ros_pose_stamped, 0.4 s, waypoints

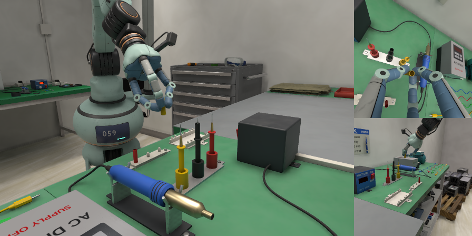R 614 58 184, 67 17 -72, 33 -94 8, 6, tips 0 -17 147, 5 3 146, -8 4 146. Base. Camera 1110 -83 288, -91 33 -26, 35 94 -3
pose: {position: {x: 0.6136, y: 0.0583, z: 0.1840}, orientation: {x: -0.913, y: -0.170, z: -0.370, w: 0.027}}
gripper: {position: 0.0055}
thumb: {thumb_x: 0.0000, thumb_y: -0.0174, thumb_z: 0.1466}
index: {index_x: 0.0049, index_y: 0.0029, index_z: 0.1458}
middle: {middle_x: -0.0082, middle_y: 0.0039, middle_z: 0.1463}
base: {forward: 0.0000, left: 0.0000, turn_left: 0.000}

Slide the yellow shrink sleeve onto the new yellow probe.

pose: {position: {x: 0.6653, y: 0.0769, z: 0.1782}, orientation: {x: -0.916, y: -0.182, z: -0.356, w: 0.020}}
gripper: {position: 0.0000}
thumb: {thumb_x: 0.0000, thumb_y: -0.0110, thumb_z: 0.1442}
index: {index_x: -0.0002, index_y: -0.0006, index_z: 0.1428}
middle: {middle_x: -0.0025, middle_y: -0.0017, middle_z: 0.1424}
